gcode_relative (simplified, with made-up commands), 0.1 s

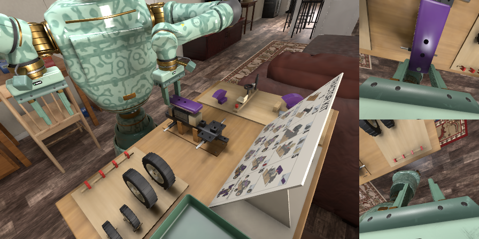R 386 -241 232, 1 0 -100, 17 -99 0, 47. L 387 112 151, -1 0 -100, 33 -94 0, 50. Base. Camera 917 -126 498, -71 34 -61, 50 86 -9

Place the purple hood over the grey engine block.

T2 G91 G1 X0.1 Y-0.3 Z-1.5 A0.0 B0.0 C0.0 S39.6
